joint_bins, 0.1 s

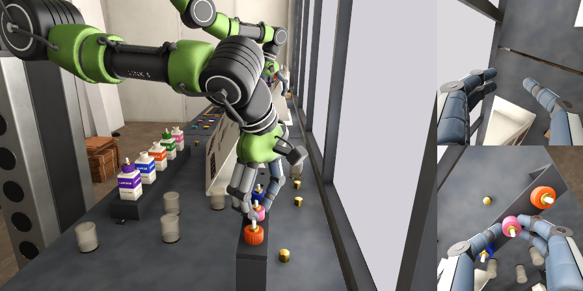R joints 12 6 78 34 -70 111, 526 -262 116, -5 -5 -100, -64 -76 7, 19, tips 0 -18 144, 12 19 146, -12 18 146. L joints 37 34 49 -6 -103 -29, 554 558 180, 34 -1 -94, -93 -17 -34, 40, tips 0 29 146, 12 -28 147, -12 -28 147. Torso joints 819. Base. Camera 550 -711 377, -18 93 -32, 98 18 -2

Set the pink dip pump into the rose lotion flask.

128 127 140 126 119 134 9 128 128 128 128 128 128 128 128 128 128 128 128 128 128 128 81 128 128 128 128 128 128 128 128 128 128 128 128 128
